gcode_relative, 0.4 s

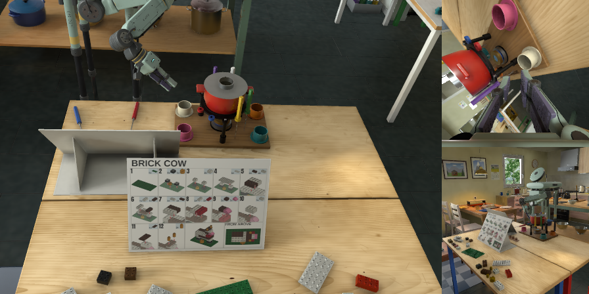R 644 335 155, 11 72 -68, -54 -53 -65, 21. Base. Camera 1950 341 1139, -69 12 -71, 8 99 9

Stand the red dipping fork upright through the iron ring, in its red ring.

G91 G1 X4.7 Y-43.2 Z-13.0 A-12.4 B20.5 C-29.8 S20.7
